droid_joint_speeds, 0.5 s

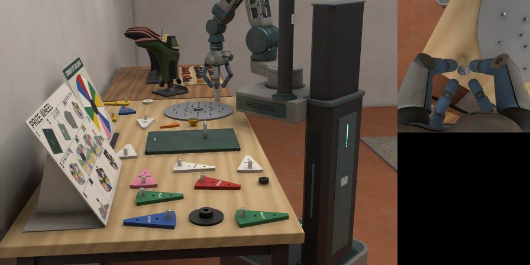R joints 21 -26 5 141 0 34 -34, 464 -35 78, 0 0 -100, 77 64 0, 35, tips 0 -28 156, 27 0 156, 0 26 156, -27 0 156. Torso joints 587. Base. Camera -1088 1562 552, 69 -66 -30, -69 -72 -3

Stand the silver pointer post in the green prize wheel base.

[-0.01, 0.01, 0.18, 0.02, 0.00, -0.19, 0.00, 0.75, 0.000, -0.006, 0.002, 0.007, 0.000, 0.004, 0.000, 0.009, 0.005, -0.010, 0.000, 0.004, 0.000, 0.000, 0.000, 0.000]
